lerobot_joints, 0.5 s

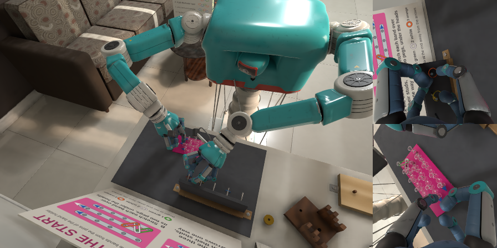R joints 65 68 -49 106 -74 72 -40, 474 -209 40, 3 52 -85, -3 -85 -52, 6, tips 0 0 123, 20 0 91, 0 19 91, -19 0 91. L joints 103 18 -94 77 -143 37 -48, 606 -143 57, 68 -53 -50, -73 -41 -55, 13, tips 0 12 121, 19 0 91, 0 -14 123, -19 0 91. Torso joints 291. Base. Camera 831 -58 649, -56 -21 -80, -27 96 -6
{"right_j1.pos": 64.8, "right_j2.pos": 68.2, "right_j3.pos": -49.2, "right_j4.pos": 105.5, "right_j5.pos": -74.1, "right_j6.pos": 71.7, "right_j7.pos": -40.2, "right_grip.pos": 5, "right_thumb_x.pos": 0.0, "right_thumb_y.pos": 0.1, "right_thumb_z.pos": 123.2, "right_index_x.pos": 19.6, "right_index_y.pos": 0.0, "right_index_z.pos": 91.1, "right_middle_x.pos": 0.0, "right_middle_y.pos": 19.5, "right_middle_z.pos": 91.1, "right_ring_x.pos": -19.0, "right_ring_y.pos": 0.0, "right_ring_z.pos": 90.7, "left_j1.pos": 103.3, "left_j2.pos": 17.9, "left_j3.pos": -94.4, "left_j4.pos": 77.1, "left_j5.pos": -143.0, "left_j6.pos": 36.8, "left_j7.pos": -47.9, "left_grip.pos": 10, "left_thumb_x.pos": 0.0, "left_thumb_y.pos": 12.3, "left_thumb_z.pos": 121.0, "left_index_x.pos": 19.1, "left_index_y.pos": 0.0, "left_index_z.pos": 90.5, "left_middle_x.pos": 0.0, "left_middle_y.pos": -13.9, "left_middle_z.pos": 122.7, "left_ring_x.pos": -19.1, "left_ring_y.pos": 0.0, "left_ring_z.pos": 90.5, "t1.pos": 291.2, "forward.pos": 0.0, "left.pos": 0.0, "turn_left.pos": 0.0}

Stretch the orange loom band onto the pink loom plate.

{"right_j1.pos": 63.9, "right_j2.pos": 67.1, "right_j3.pos": -50.7, "right_j4.pos": 104.9, "right_j5.pos": -75.6, "right_j6.pos": 71.4, "right_j7.pos": -40.3, "right_grip.pos": 5, "right_thumb_x.pos": 0.0, "right_thumb_y.pos": 0.6, "right_thumb_z.pos": 123.5, "right_index_x.pos": 19.7, "right_index_y.pos": 0.0, "right_index_z.pos": 91.0, "right_middle_x.pos": 0.0, "right_middle_y.pos": 19.6, "right_middle_z.pos": 91.0, "right_ring_x.pos": -19.1, "right_ring_y.pos": 0.0, "right_ring_z.pos": 90.6, "left_j1.pos": 103.3, "left_j2.pos": 17.7, "left_j3.pos": -94.5, "left_j4.pos": 76.3, "left_j5.pos": -142.4, "left_j6.pos": 36.3, "left_j7.pos": -48.4, "left_grip.pos": 0, "left_thumb_x.pos": 0.0, "left_thumb_y.pos": -0.7, "left_thumb_z.pos": 118.0, "left_index_x.pos": 19.2, "left_index_y.pos": 0.0, "left_index_z.pos": 90.4, "left_middle_x.pos": 0.0, "left_middle_y.pos": -1.0, "left_middle_z.pos": 118.8, "left_ring_x.pos": -19.2, "left_ring_y.pos": 0.0, "left_ring_z.pos": 90.4, "t1.pos": 290.2, "forward.pos": 0.1, "left.pos": 0.0, "turn_left.pos": 0.0}
